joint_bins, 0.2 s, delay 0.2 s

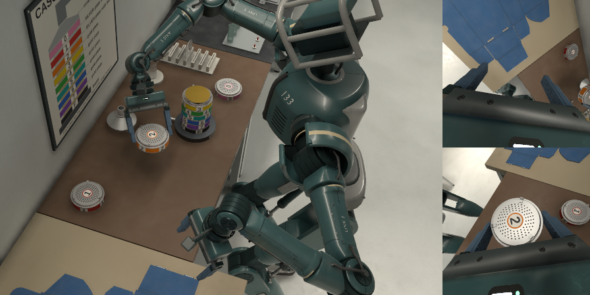R joints 105 21 -119 79 -23 56 -84, 477 24 936, -26 65 -71, 93 38 1, 97. L joints 121 106 -95 123 -86 93 -132, 335 447 1014, 36 -8 -93, 45 -86 25, 110. Torso joints 338. Base. Camera 344 1127 2141, -4 -67 -74, -100 -3 9

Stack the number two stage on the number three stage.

134 139 124 129 128 156 102 204 128 128 128 128 128 128 128 255 127 128 128 128
